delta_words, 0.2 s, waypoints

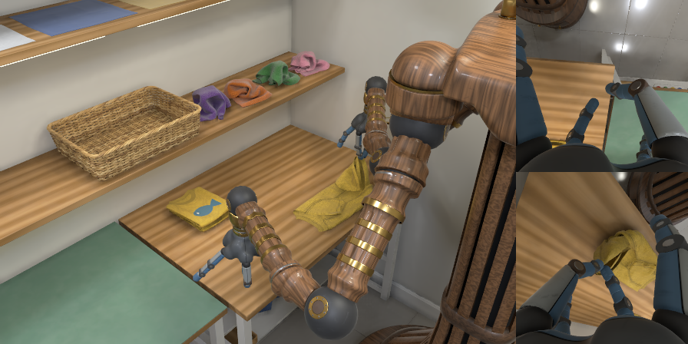R 391 1055 1702, -10 99 -9, -72 -14 -68, 0, tips 0 -9 179, 116 0 177, 0 9 180, -115 0 177. L -65 1078 1065, 0 100 0, 11 0 -99, 26, tips 0 23 179, 146 0 157, 0 -23 179, -146 0 158. Base. Camera 1196, -2 55 83, 100 3 0

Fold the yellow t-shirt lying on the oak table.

R left 5 up 7 near 2 tipaway 0t500532475i501500500m500454459r500500500 L right 0 close 1t500501500i500500500m500500501r501500500 B500500500
